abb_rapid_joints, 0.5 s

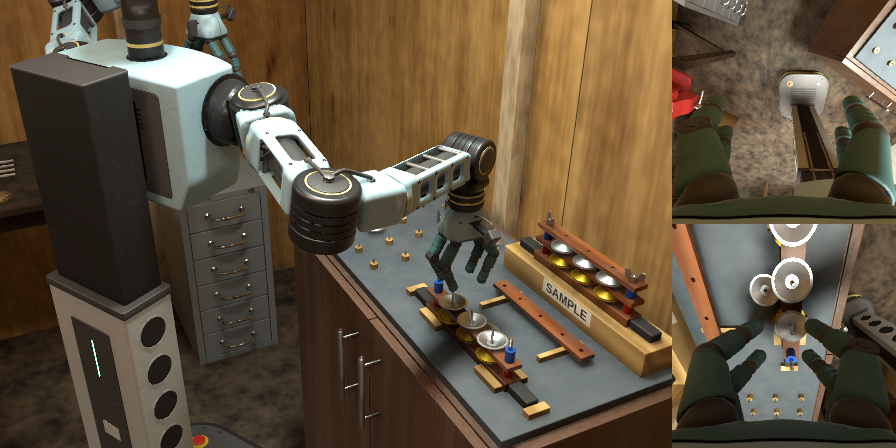R joints 101 129 -105 122 -100 88 24, 224 -529 130, 0 -1 -100, -86 50 0, 39, tips 19 -28 131, 19 28 131, -19 28 131, -19 -28 131. L joints 112 54 -84 121 -66 103 -19, 362 172 333, 0 0 -100, 0 -100 0, 112, tips 19 66 131, 19 -66 131, -19 -66 131, -19 66 131. Torso joints 713. Base. Camera -776 -1010 831, 70 53 -48, 59 -81 -2
T_ROB_R: MoveAbsJ [100.5,128.8,-104.8,122.0,-99.7,87.9,24.4], vmax, fine, tool0;
T_ROB_R: g_MoveTo 39.5;
T_ROB_R: Set_thumb [18.8,-27.6,131.4];
T_ROB_R: Set_index [18.6,28.0,131.4];
T_ROB_R: Set_middle [-18.6,27.7,131.1];
T_ROB_R: Set_ring [-18.6,-28.1,131.4];
T_ROB_L: MoveAbsJ [112.4,53.9,-84.4,121.2,-65.9,103.0,-19.4], vmax, fine, tool0;
T_ROB_L: g_MoveTo 111.7;
T_ROB_L: Set_thumb [18.6,66.1,131.0];
T_ROB_L: Set_index [18.6,-66.1,131.0];
T_ROB_L: Set_middle [-18.6,-66.1,131.0];
T_ROB_L: Set_ring [-18.6,66.1,131.0];
Set_torso [712.9];
Set_base [0.0,0.0,0.0];

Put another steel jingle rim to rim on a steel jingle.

T_ROB_R: MoveAbsJ [100.4,104.9,-111.8,130.4,-99.9,82.9,56.8], vmax, fine, tool0;
T_ROB_R: g_MoveTo 39.7;
T_ROB_R: Set_thumb [18.8,-27.8,131.4];
T_ROB_R: Set_index [18.6,28.0,131.3];
T_ROB_R: Set_middle [-18.6,28.0,131.1];
T_ROB_R: Set_ring [-18.6,-28.3,131.3];
T_ROB_L: MoveAbsJ [112.4,54.0,-84.4,121.3,-65.9,103.0,-19.3], vmax, fine, tool0;
Set_base [-0.2,0.1,0.0];
